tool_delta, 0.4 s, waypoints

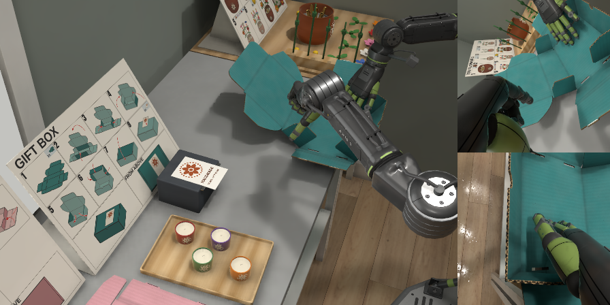R 423 921 1288, 29 93 22, -76 36 -54, 30, tips 55 104 74, 26 141 100, 5 156 98, -17 145 98, -40 125 83. L 171 754 990, -33 92 20, -32 9 -94, 53, tips 15 -1 125, 15 -95 127, 6 -44 74, -10 -40 66, -22 -39 60. Base. Camera 948, 1 65 76, 100 -1 0

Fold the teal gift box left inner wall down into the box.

R516527499505501500499t500500500i501502497m499497504r499500500l500500500 L503496523499500502485t500491498i500508500m500501499r500499499l500500500 B500500500
